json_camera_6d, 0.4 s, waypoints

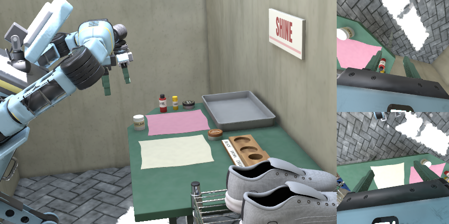R -221 -87 1656, 8 94 33, -19 -31 93, 110. L -185 -148 2077, 18 92 34, -17 -31 94, 59. Base. Camera 694, -8 -94 -33
{"right": {"position": [-0.221, -0.087, 1.656], "rotation": [-0.978, 0.137, -0.157, -0.193, -0.309, 0.931], "gripper": 0.110}, "left": {"position": [-0.185, -0.148, 2.077], "rotation": [-0.969, 0.228, -0.098, -0.167, -0.307, 0.937], "gripper": 0.059}, "base": [0.000, 0.000, 0.000]}

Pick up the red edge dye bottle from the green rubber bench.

{"right": {"position": [-0.221, -0.087, 1.656], "rotation": [-0.978, 0.137, -0.157, -0.192, -0.310, 0.931], "gripper": 0.110}, "left": {"position": [-0.033, -0.112, 2.088], "rotation": [-0.906, 0.421, 0.029, -0.117, -0.316, 0.941], "gripper": 0.059}, "base": [0.000, 0.000, 0.000]}
